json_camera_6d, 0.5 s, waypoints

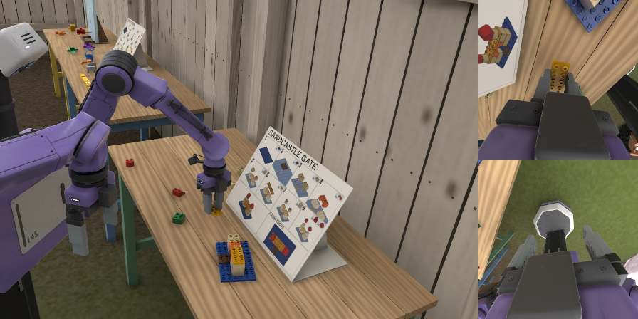R -286 147 853, -6 89 46, -28 43 -86, 94. L -81 147 1315, -6 88 46, -76 26 -59, 31. Base. Camera 1551, 6 -89 -46
{"right": {"position": [-0.286, 0.147, 0.853], "rotation": [0.958, 0.180, -0.222, -0.279, 0.428, -0.859], "gripper": 0.094}, "left": {"position": [-0.081, 0.147, 1.315], "rotation": [0.641, 0.389, -0.662, -0.765, 0.257, -0.591], "gripper": 0.031}, "base": [0.000, 0.000, 0.000]}

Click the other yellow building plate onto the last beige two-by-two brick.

{"right": {"position": [-0.286, 0.146, 0.853], "rotation": [0.958, 0.179, -0.222, -0.279, 0.428, -0.859], "gripper": 0.094}, "left": {"position": [-0.026, 0.183, 1.222], "rotation": [0.277, 0.456, -0.846, -0.959, 0.076, -0.273], "gripper": 0.021}, "base": [0.000, 0.000, 0.000]}
